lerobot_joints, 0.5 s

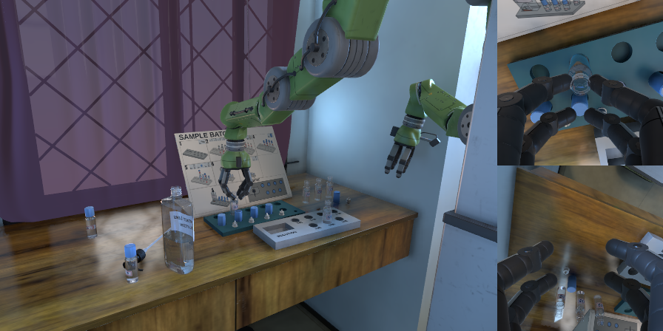R joints 28 -32 37 102 147 124 -5, 360 -301 919, 18 9 -98, -44 90 0, 48, tips 18 -32 147, 18 32 147, -18 32 147, -18 -32 147. L joints -2 19 33 27 152 94 -130, 583 180 838, 0 0 -100, -23 -97 0, 13, tips 18 15 147, 18 -15 146, -18 -11 145, -18 12 145. Torso joints 833. Base. Camera -347 646 1206, 85 -47 -25, -48 -88 1
{"right_j1.pos": 28.4, "right_j2.pos": -32.1, "right_j3.pos": 36.9, "right_j4.pos": 102.1, "right_j5.pos": 146.6, "right_j6.pos": 123.9, "right_j7.pos": -5.4, "right_grip.pos": 38, "right_thumb_x.pos": 18.4, "right_thumb_y.pos": -32.2, "right_thumb_z.pos": 146.6, "right_index_x.pos": 18.4, "right_index_y.pos": 32.2, "right_index_z.pos": 146.5, "right_middle_x.pos": -18.4, "right_middle_y.pos": 32.2, "right_middle_z.pos": 146.5, "right_ring_x.pos": -18.4, "right_ring_y.pos": -32.2, "right_ring_z.pos": 146.5, "left_j1.pos": -2.0, "left_j2.pos": 18.5, "left_j3.pos": 33.4, "left_j4.pos": 27.1, "left_j5.pos": 151.7, "left_j6.pos": 94.4, "left_j7.pos": -129.6, "left_grip.pos": 10, "left_thumb_x.pos": 18.4, "left_thumb_y.pos": 14.6, "left_thumb_z.pos": 146.6, "left_index_x.pos": 18.4, "left_index_y.pos": -14.6, "left_index_z.pos": 146.1, "left_middle_x.pos": -18.4, "left_middle_y.pos": -11.2, "left_middle_z.pos": 145.1, "left_ring_x.pos": -18.4, "left_ring_y.pos": 12.2, "left_ring_z.pos": 144.9, "t1.pos": 832.9, "forward.pos": 0.0, "left.pos": 0.0, "turn_left.pos": 0.0}

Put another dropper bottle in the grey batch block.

{"right_j1.pos": 28.5, "right_j2.pos": -32.2, "right_j3.pos": 36.9, "right_j4.pos": 102.2, "right_j5.pos": 146.6, "right_j6.pos": 123.9, "right_j7.pos": -5.5, "right_grip.pos": 39, "right_thumb_x.pos": 18.4, "right_thumb_y.pos": -32.3, "right_thumb_z.pos": 146.7, "right_index_x.pos": 18.4, "right_index_y.pos": 31.7, "right_index_z.pos": 147.1, "right_middle_x.pos": -18.4, "right_middle_y.pos": 31.7, "right_middle_z.pos": 147.1, "right_ring_x.pos": -18.4, "right_ring_y.pos": -31.7, "right_ring_z.pos": 147.1, "left_j1.pos": -2.2, "left_j2.pos": 14.9, "left_j3.pos": 39.4, "left_j4.pos": 29.0, "left_j5.pos": 149.3, "left_j6.pos": 100.0, "left_j7.pos": -131.8, "left_grip.pos": 0, "left_thumb_x.pos": 18.4, "left_thumb_y.pos": 6.1, "left_thumb_z.pos": 142.7, "left_index_x.pos": 18.4, "left_index_y.pos": -2.1, "left_index_z.pos": 141.4, "left_middle_x.pos": -18.4, "left_middle_y.pos": -2.0, "left_middle_z.pos": 141.8, "left_ring_x.pos": -18.4, "left_ring_y.pos": 2.0, "left_ring_z.pos": 141.0, "t1.pos": 832.9, "forward.pos": 0.1, "left.pos": -0.1, "turn_left.pos": 0.0}
